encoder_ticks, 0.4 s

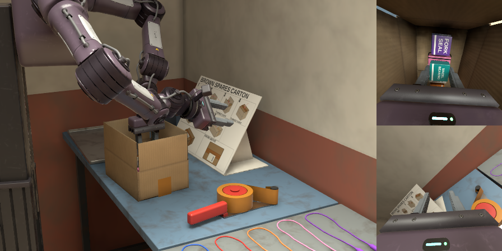R joints 35 60 -86 116 30 -25 -86, 521 -115 1098, 86 39 -33, 11 -76 -64, 50. L joints 76 21 -121 108 -59 -23 106, 304 67 936, 0 0 -100, -93 -37 0, 45. Torso joints 939. Base. Camera 162 -1506 1511, 17 94 -30, 98 -18 -1
2444,2730,1075,3368,2391,1761,1075,50,2909,2284,669,3274,1381,1781,3254,45,939,0,0,2048

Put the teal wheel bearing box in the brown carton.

2444,2730,1075,3368,2391,1762,1075,50,2857,2273,646,3204,1437,1762,3194,35,939,0,0,2048
